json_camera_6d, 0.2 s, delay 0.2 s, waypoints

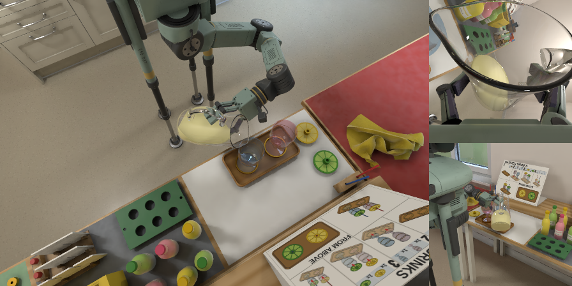R 8 -45 768, -79 61 8, -41 -43 -81, 108. Base. Camera 905, -1 -37 -93
{"arm": {"position": [0.008, -0.045, 0.768], "rotation": [0.460, 0.668, -0.585, -0.408, -0.426, -0.808], "gripper": 0.108}, "base": [0.000, 0.000, 0.000]}

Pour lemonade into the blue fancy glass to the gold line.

{"arm": {"position": [0.008, -0.046, 0.765], "rotation": [0.469, 0.678, -0.566, -0.380, -0.423, -0.822], "gripper": 0.090}, "base": [0.000, 0.000, 0.000]}
